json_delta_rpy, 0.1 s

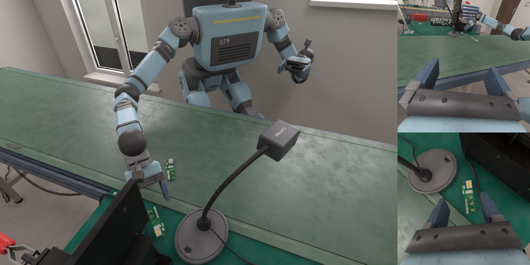R 760 -636 72, 66 5 -75, 7 -100 0, 65. L 457 97 189, 42 -90 -9, -91 -42 -8, 94. Camera 1101 -645 594, -69 31 -65, 41 91 -1

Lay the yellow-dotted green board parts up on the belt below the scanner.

{"right": {"position": {"x": 0.3, "y": 0.0, "z": 0.1}}, "left": {"position": {"x": 0.0, "y": -0.1, "z": 0.0}}}
